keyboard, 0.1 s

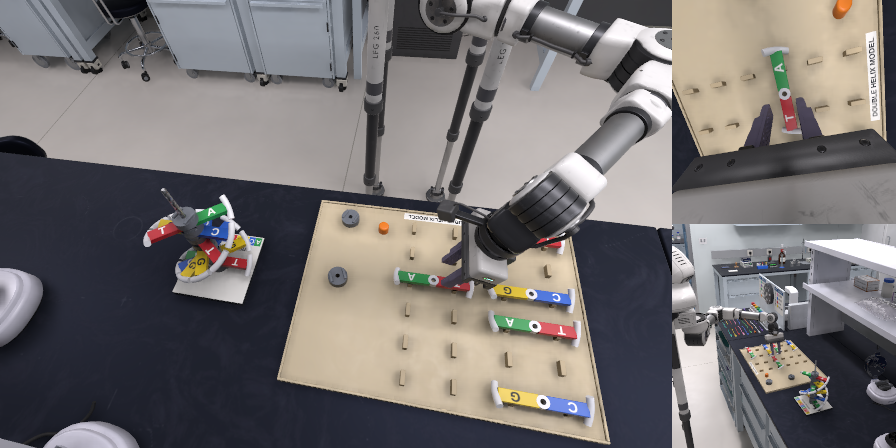R 166 584 266, -32 95 5, 18 1 98, 34. Base. Camera 668, -5 84 53, 100 6 0

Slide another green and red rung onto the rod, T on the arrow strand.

> d2 f1
